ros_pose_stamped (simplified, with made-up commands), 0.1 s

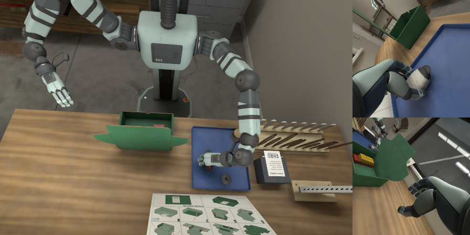R 409 -377 1031, 34 25 -91, 75 51 42, 46, tips 13 10 104, 17 69 105, 4 68 106, -10 69 102. L 594 216 860, 0 0 -100, 7 100 0, 41, tips 14 -7 105, 18 -61 105, 3 -61 105, -11 -60 102. Base. Camera 759 14 1687, -41 6 -91, -3 100 7
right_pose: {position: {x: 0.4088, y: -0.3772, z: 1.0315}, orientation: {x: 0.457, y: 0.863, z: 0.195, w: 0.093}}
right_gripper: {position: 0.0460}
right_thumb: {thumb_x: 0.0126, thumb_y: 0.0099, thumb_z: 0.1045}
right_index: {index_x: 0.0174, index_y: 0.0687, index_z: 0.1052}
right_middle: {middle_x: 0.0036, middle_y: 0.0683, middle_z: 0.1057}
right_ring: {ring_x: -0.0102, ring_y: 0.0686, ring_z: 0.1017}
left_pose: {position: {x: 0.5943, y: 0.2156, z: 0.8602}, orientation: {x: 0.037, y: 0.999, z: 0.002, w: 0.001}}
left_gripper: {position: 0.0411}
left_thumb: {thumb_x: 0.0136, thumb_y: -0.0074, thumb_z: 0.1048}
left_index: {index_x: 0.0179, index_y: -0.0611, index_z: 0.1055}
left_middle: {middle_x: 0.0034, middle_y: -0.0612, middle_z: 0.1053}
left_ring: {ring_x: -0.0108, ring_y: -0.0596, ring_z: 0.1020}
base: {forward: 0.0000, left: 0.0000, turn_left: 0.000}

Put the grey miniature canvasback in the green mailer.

right_pose: {position: {x: 0.4083, y: -0.3774, z: 1.0313}, orientation: {x: 0.457, y: 0.863, z: 0.196, w: 0.093}}
right_gripper: {position: 0.0463}
right_thumb: {thumb_x: 0.0127, thumb_y: 0.0097, thumb_z: 0.1045}
right_index: {index_x: 0.0180, index_y: 0.0679, index_z: 0.1058}
right_middle: {middle_x: 0.0036, middle_y: 0.0685, middle_z: 0.1057}
right_ring: {ring_x: -0.0101, ring_y: 0.0688, ring_z: 0.1017}
left_pose: {position: {x: 0.5923, y: 0.2150, z: 0.9071}, orientation: {x: 0.037, y: 0.999, z: 0.001, w: 0.000}}
left_gripper: {position: 0.0261}
left_thumb: {thumb_x: 0.0131, thumb_y: -0.0295, thumb_z: 0.1017}
left_index: {index_x: 0.0175, index_y: -0.0494, index_z: 0.1026}
left_middle: {middle_x: 0.0035, middle_y: -0.0537, middle_z: 0.1033}
left_ring: {ring_x: -0.0106, ring_y: -0.0569, ring_z: 0.1013}
base: {forward: 0.0000, left: -0.0001, turn_left: 0.000}
